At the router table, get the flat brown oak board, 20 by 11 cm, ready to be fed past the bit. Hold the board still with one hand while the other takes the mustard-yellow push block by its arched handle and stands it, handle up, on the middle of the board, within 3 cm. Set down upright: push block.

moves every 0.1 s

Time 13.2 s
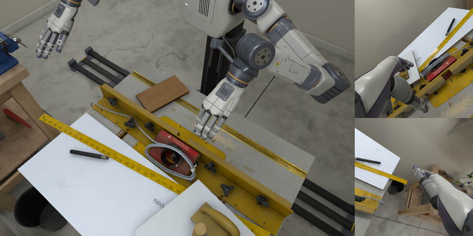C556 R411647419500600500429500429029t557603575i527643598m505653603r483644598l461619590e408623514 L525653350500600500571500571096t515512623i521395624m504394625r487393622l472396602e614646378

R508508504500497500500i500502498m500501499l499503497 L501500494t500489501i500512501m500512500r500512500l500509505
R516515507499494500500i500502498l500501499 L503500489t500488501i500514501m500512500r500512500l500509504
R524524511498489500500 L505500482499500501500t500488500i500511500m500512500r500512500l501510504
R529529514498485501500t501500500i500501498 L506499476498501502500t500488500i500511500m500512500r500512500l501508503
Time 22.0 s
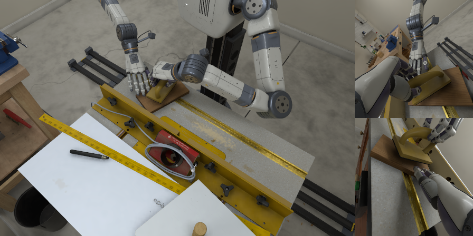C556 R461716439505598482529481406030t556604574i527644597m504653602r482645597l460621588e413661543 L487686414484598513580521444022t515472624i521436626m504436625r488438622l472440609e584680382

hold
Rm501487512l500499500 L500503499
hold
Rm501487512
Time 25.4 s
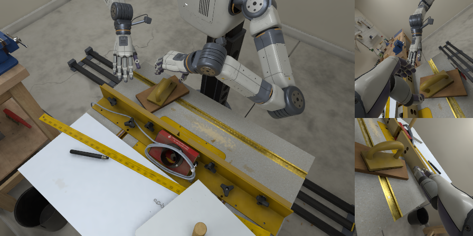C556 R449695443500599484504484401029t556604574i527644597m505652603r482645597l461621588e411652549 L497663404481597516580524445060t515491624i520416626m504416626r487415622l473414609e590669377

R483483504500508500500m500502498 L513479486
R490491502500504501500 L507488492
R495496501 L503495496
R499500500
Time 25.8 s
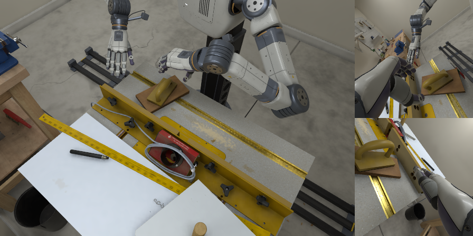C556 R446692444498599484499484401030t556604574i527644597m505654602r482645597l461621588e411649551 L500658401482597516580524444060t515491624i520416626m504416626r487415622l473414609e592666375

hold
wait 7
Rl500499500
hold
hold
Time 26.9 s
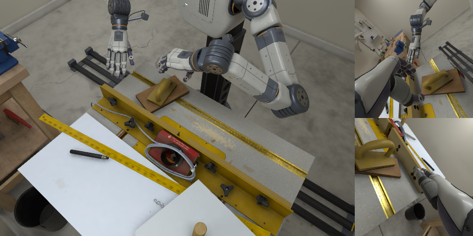C556 R446692444498599484499484401030t556604574i527644597m505654602r482645597l461619590e411649551 L500659401482597516580524444060t515491624i520416626m504416626r487415622l473414609e592666375

Rl499504495
hold
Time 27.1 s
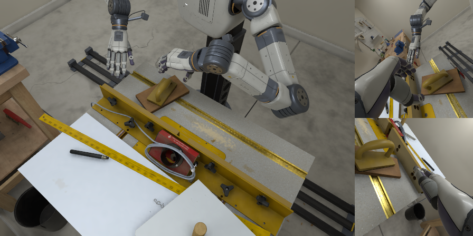C556 R446692444498599484499484401030t556604574i527644597m505654602r482645597l461619590e411649551 L500659401482597516580524444060t515491624i520416626m504416626r487415622l473414609e592666375

hold
hold
hold
hold
hold
hold
hold
hold
hold
hold
hold
hold
hold
hold
hold
hold
hold
hold
hold
hold
Rl500499500
hold
hold
Rl499504495
hold
hold
hold
hold
hold
hold
hold
hold
hold
hold
hold
hold
hold
hold
hold
hold
hold
hold
hold
hold
hold
hold
hold
hold
Rl500499500
hold
hold
Rl499504495
hold
hold
hold
hold
hold
hold
hold
hold
hold
hold
hold
hold
hold
hold
hold
hold
hold
hold
hold
hold
hold
hold
hold
Rl500499500
hold
hold
Rl499504495
hold
hold
hold
hold
hold
hold
hold
hold
hold
hold
hold
hold
hold
hold
hold
hold
hold
hold
hold
hold
hold
hold
hold
hold
Rl500499500
hold
hold
Rl499504495
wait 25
Rl500499500
hold
hold
Rl499504495
done
